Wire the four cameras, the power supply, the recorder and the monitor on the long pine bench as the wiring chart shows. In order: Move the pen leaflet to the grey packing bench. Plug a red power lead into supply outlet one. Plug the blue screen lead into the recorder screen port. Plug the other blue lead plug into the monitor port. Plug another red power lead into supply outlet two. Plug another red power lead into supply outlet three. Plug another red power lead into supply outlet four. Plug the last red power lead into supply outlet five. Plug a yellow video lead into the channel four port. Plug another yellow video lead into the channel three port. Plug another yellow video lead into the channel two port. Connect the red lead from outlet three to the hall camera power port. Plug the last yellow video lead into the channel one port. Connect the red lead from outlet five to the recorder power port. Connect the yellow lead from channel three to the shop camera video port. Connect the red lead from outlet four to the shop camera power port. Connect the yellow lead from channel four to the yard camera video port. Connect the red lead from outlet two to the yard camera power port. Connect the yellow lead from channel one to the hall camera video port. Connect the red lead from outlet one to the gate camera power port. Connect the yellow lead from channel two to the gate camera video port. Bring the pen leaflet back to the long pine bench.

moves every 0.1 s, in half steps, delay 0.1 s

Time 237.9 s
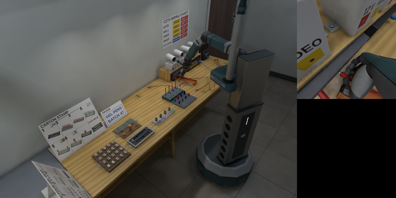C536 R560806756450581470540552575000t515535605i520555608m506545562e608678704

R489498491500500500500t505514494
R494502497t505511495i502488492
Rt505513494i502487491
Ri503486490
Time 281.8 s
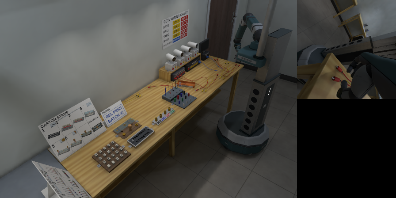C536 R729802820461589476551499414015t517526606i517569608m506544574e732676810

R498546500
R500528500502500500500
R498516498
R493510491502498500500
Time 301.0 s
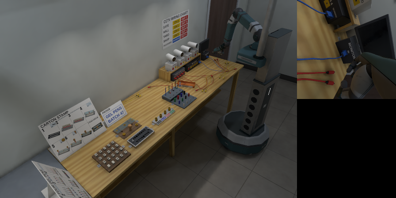C536 R680794853527589536419501559015t517526606i517568607m506543574e701660799

R505512505500502500500
R513528514500504500500
R518552522500504500500
R521570525500506500500
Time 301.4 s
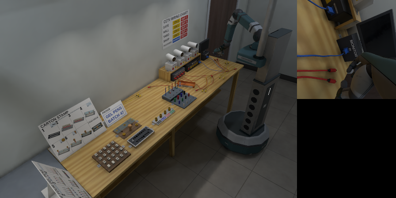C536 R682798855528589536420501560015t517526606i517568607m506543574e701663800

R516566516
R507548507
R502528500
R500514500
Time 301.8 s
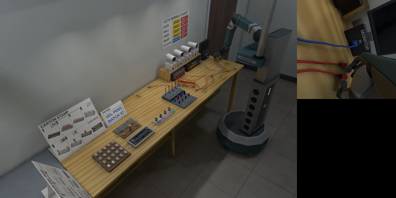C536 R685811858529589535422501562015t517526606i517568607m506543574e702675805

R500508498
R500504500
R500502500
hold
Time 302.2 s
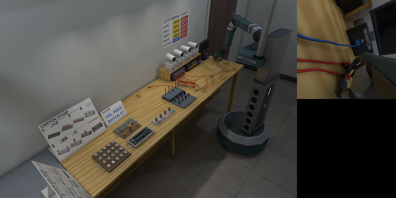C536 R685812858529589535422501562015t517526606i517568607m506543574e702678805

hold
Ri500500501
hold
Ri500501501
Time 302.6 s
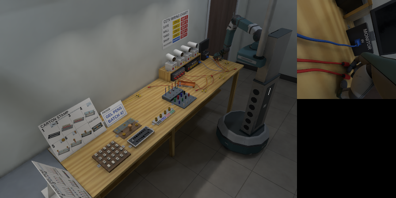C536 R685812858529589535422501562015t517526606i517568607m506543574e702678805

Rt500505500i500495500
hold
hold
Rt501502500i501495500
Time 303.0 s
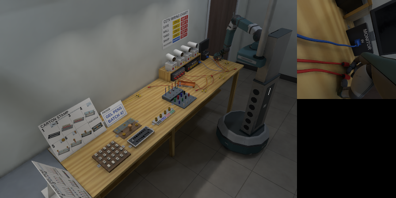C536 R685812858528589535422501562009t517530606i518564608m506543574e702678805

Ri501495500
Rt500497500
Ri500495500
Ri500495500
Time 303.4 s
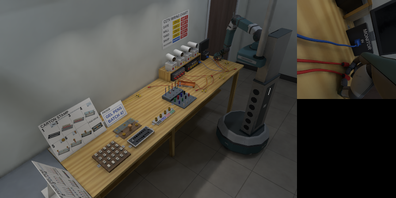C536 R685812858528589535422501562007t518529606i518560607m506543574e702678805

Rt500498500
Ri501496500
Ri501496500
Ri500496500
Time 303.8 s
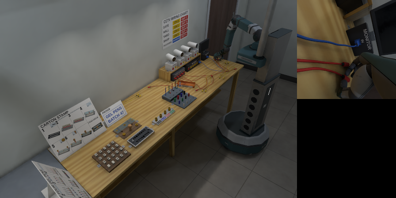C536 R685812858528589535422501562007t517527606i519555608m506543574e702678805

Rt500501500i499500500
Rt500503499i500499499m500500499
Rt500505498i500498498m500500497
Rt500505498i501496498
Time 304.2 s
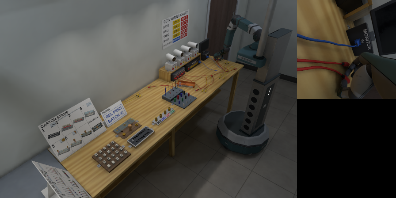C536 R685812858529589535422501562005t517529606i519554607m506543573e702678805

Rt500502500i500498499m500500497
Ri501497499m500500497
Rt500501500i501496498m500500497
Rm500500497
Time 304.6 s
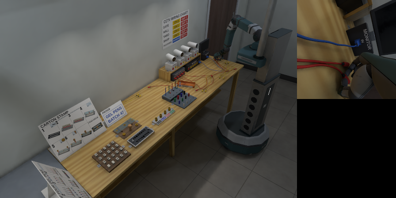C536 R685812858528589535422501562004t518530606i519554607m506544569e702678805

Rm500500497
Rt500502499i501495498m500500497
Rt500503499m500500497
hold
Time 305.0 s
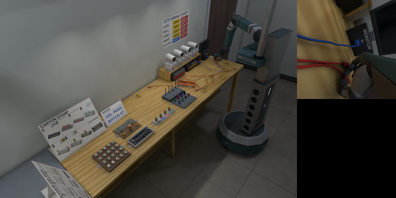C536 R685812858528589535422501562003t518531606i520554608m507544566e702678805

Ri500495497m500501498
hold
Rt500503498i501493496
Rt500506497i502490494
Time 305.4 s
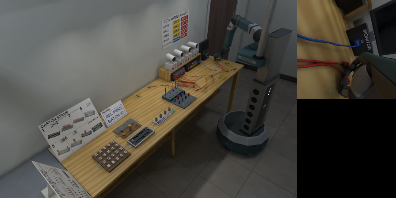C536 R685812858528589535422501562003t518531606i519554608m507545563e702677805

Rt500506496
R502488498500498498500
R503472492498496496500
R504452482494486485500t499502498i499491494m500501499
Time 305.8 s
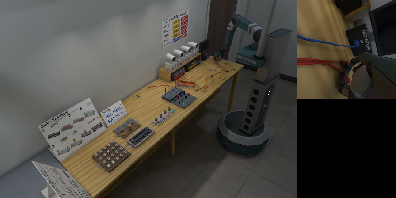C536 R685810857529589535421501561001t518533606i521555609m507545563e702676805

R506440466485474474500t499499499i498494496
R505446454480464465500i500493495
R504460450476456461500t500502498i502492495
R502472448474450461500t500504498i502492495
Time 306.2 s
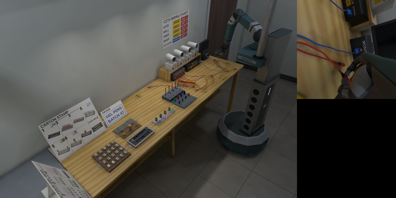C536 R686799849540586533412524542003t518531606i519554608m507546562e702662800

R498480447472446463500t500505497i502491494
R496488447472444465500t499505496i501490493
R492492449473442469500
R488494450473440473500t500505497
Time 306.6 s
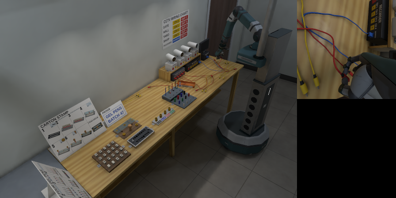C536 R686795838548580536415552498001t518533606i524554608m507546562e699655796

R486498450471438474500t501504497
R481502452471438476500
R479504451472438481500
R479506453472438483500
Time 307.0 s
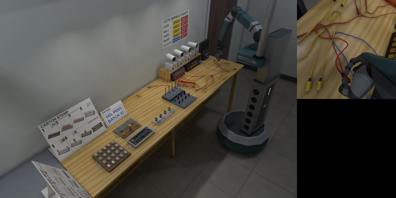C536 R683795828544579542437561451001t518534606i522555609m507546562e694654793

R477506453470438484500
R475508453469438486500
R473510453469438488500
R469512454467440490500
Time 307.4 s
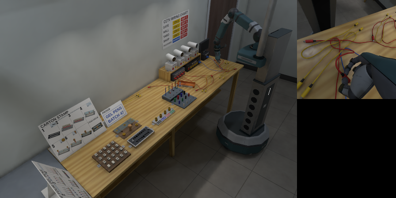C536 R677796817533584542476551417001t518534606i522555609m507546562e687657790

R465514454467442490500
R461516455467444492500
R457518455465446492500
R451520454467448492500
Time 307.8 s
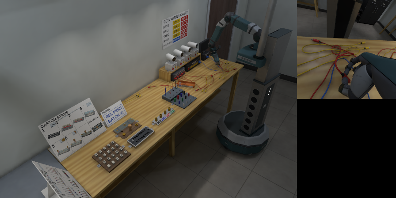C536 R667800805521593530524525406001t518534606i522555609m507546562e675668785

R443522455469452492500
R435524452471454493500
R429526450475458493500
R422528445485464494500
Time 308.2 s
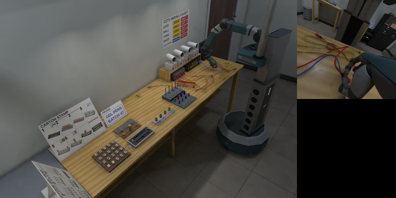C536 R655805795519597517553504415001t518534606i522555609m507546562e666678780

R416528442494468499500
R431524450498476502500
R454518464500484500500
R478514483
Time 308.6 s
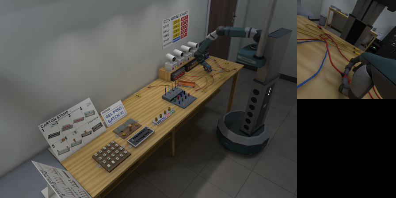C536 R638811782518597516571499429001t518534606i522554608m507546562e656692766

R493510495t501503497
R500510502
R502508502500500502500t501503498
R502506502
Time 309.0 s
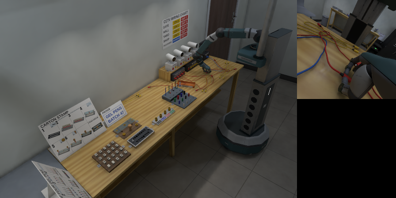C536 R637812781518597517571499430001t519534606i522554608m507546562e655694765

hold
hold
hold
R500500500500500500500
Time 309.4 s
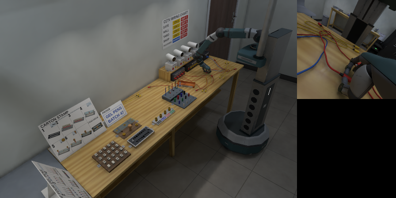C536 R637812781517597516572499430001t519534606i522554608m507546562e655694765

hold
hold
hold
Rt500503499i499491495
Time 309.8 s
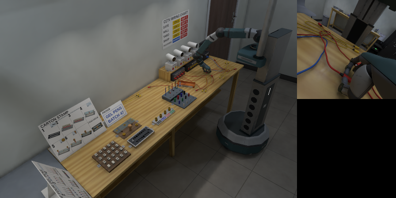C536 R637812781517597516572499431001t519534606i522554608m507546562e655693765

Rt500501500i499498499
Rt500499500i501501500
Rt500496500i502503500
Rt500494499i501506499m500500501
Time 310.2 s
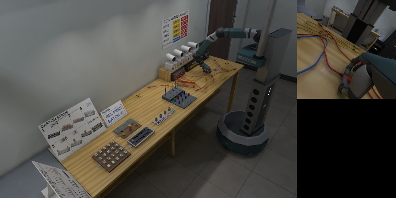C536 R637812781517597516572499430004t519532607i522556608m507546562e655694765

Rt498492499i498511499m500499505
Rt498497500i498509500m500498507
Rt498501500i497505500m500498507
Rm500499507
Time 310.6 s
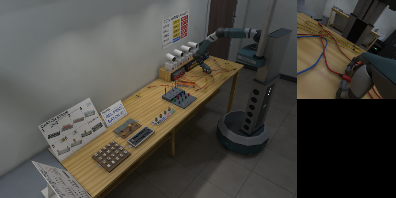C536 R637812781517597516572499430014t518526606i520566608m507544568e655693765

Ri498500500
hold
hold
R500482500m500500501
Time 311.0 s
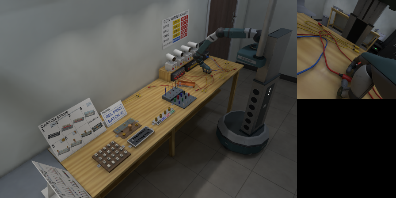C536 R637812781517597516572499430011t517528606i518566608m507543573e655693765

R496462498502500500500
R487440488506502501500
R482426482512506501500
R487444486528524505500
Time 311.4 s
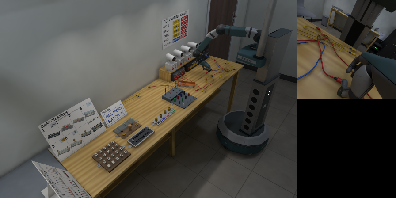C536 R635802780516597520571502430011t517529606i518566608m506543574e655686764

R495472495539544509500
R502488502543556511500
R503492506541560513500
R503492506539562515500
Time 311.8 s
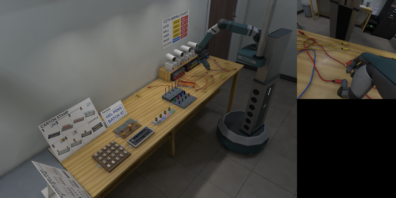C536 R634796779520589541543529415011t517529606i518566608m506543574e656672760

R503494508534564516500
R505496511532564518500
R507496511528566519500
R507496509526566521500
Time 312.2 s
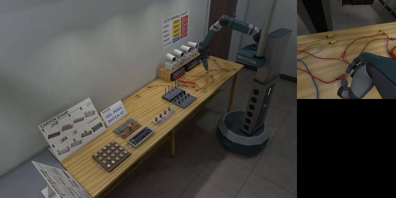C536 R635795781532581550495554416011t517529606i518566608m506543574e658664760

R507496509522566521500
R507496509518568522500
R505496511515568524500
R507496509513568526500
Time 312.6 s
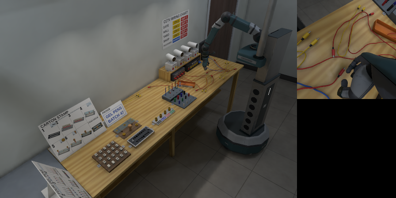C536 R637794783543579543448561440011t517529606i518566608m506543574e662657761

R507496507511568527500
R507496507509568527500
R509498509505568529500
R507498509502568530500
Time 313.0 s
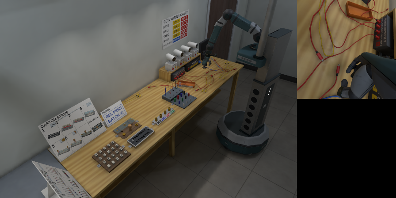C536 R639793784544586525415550481011t517529606i518566608m506543574e666652763

R509498507500566532500
R509498507498566534500
R509500507496564536500
R509500507496564538500
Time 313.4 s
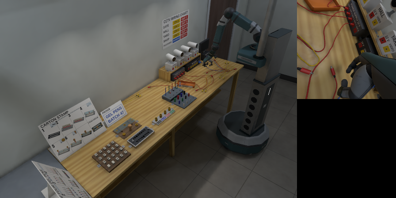C536 R640793785530595505408527527011t517529606i518566608m506543574e669649766

R511500507493562540500
R509500505492554537500
R509502505492544533500
R507502505493530523500
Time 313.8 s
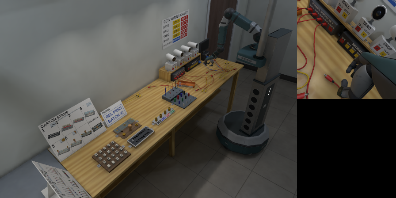C536 R640793786501600492423506564011t517529606i518566608m506543574e670651769

R504500502496518516500
R502500502499510508500
hold
R500500500500500500500
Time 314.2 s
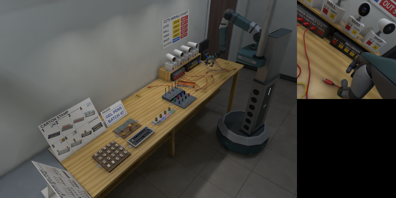C536 R641793786490599490432500573011t517529606i518566608m506543574e670653771

hold
R500502500500498498500
R496514496502494496500
R491530491504488496500
R485554488507482495500
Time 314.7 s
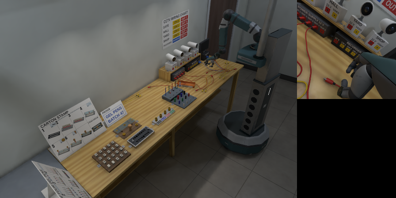C536 R640795785492599491429500571011t517529606i518566608m506543574e669655771

R484574484509478493500
R487568486507484495500
R495550493502492496500
R498530498
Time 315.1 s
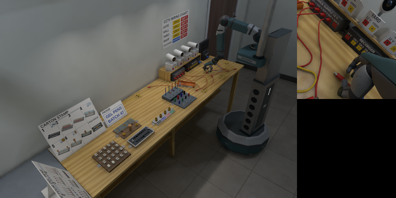C536 R638809783497600495421500561011t517529606i518566608m506543574e663668772

R500516500
R500510500
R500506500
hold
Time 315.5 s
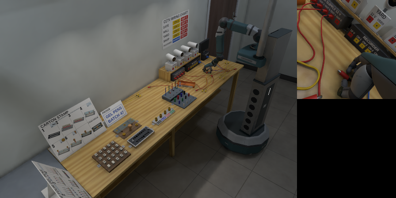C536 R638813783497600495421501561011t517529606i518566607m506543574e662672772

Ri499500500
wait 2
Rt501505500i501496500
hold
Ri500496500
Ri500496500
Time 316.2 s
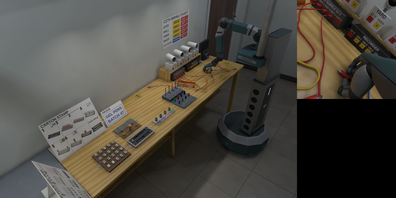C536 R638813783497600495421501561007t518532606i518563607m507543574e662672772

Ri500496500
Rt500497500i501496500
Rt499496500i500496500
Ri500496500
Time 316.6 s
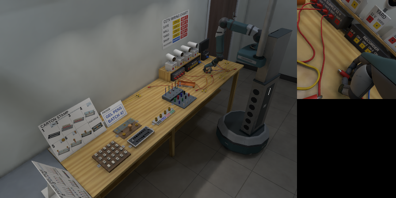C536 R637813783497600495421501561003t518533606i518559607m507543574e662672772

Ri500496500
Ri500496500
Ri500496500
Rt500502500i500500499
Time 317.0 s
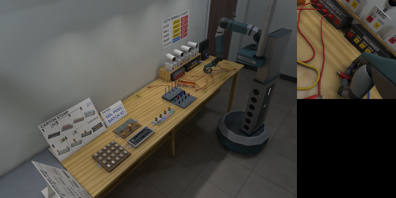C536 R637813783497600495421501561005t517530606i519555607m507543574e662672772

Rt501504499i501499499m500500498
Rt501506498i501497498m500500497
Ri501496498m500500497
Rt500505498i500494497m500500497
